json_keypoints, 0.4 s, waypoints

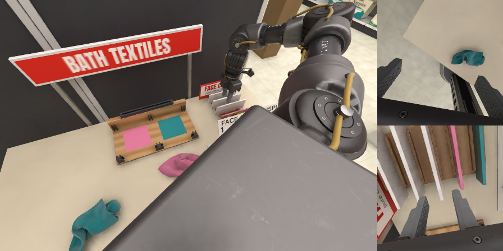R 378 -601 155, 0 0 -100, -91 42 0, 36. L 496 395 525, 0 0 -100, 0 -100 0, 110. Base. Head -45 55. Camera 101 -50 730, 41 -41 -82, -71 -71 0
{"right": {"points": [378.8, -601.2, 274.7, 403.9, -612.6, 154.6, 353.0, -589.1, 154.8]}, "left": {"points": [495.9, 394.8, 645.3, 495.9, 329.7, 525.4, 495.8, 459.7, 525.3]}, "base": [0.0, 0.0, 0.000], "head": [-0.785, 0.960]}

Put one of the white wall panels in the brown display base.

{"right": {"points": [362.2, -645.3, 210.0, 387.6, -656.7, 90.0, 336.8, -633.3, 90.1]}, "left": {"points": [495.8, 393.9, 646.0, 495.8, 328.9, 526.0, 495.7, 458.9, 526.0]}, "head": [-0.784, 0.960]}
